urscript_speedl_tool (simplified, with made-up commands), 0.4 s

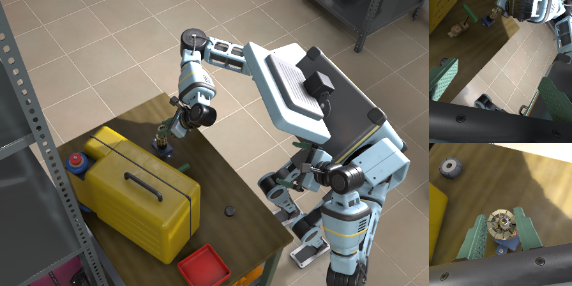R -133 1489 1118, -69 69 23, 31 0 95, 36. L 267 1253 822, -60 55 58, 41 -42 81, 110. Base. Camera 1630, 3 82 58, 100 -4 0

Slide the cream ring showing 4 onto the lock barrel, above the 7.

right: speedl(in_tool([-0.014, 0.002, 0.026, -0.01, 0.00, 0.01]), a=5)
right: rq_move(185)
left: speedl(in_tool([0.000, 0.000, 0.000, 0.00, 0.00, 0.00]), a=5)
left: rq_move(0)
set_base([0.000, 0.000, 0.000])
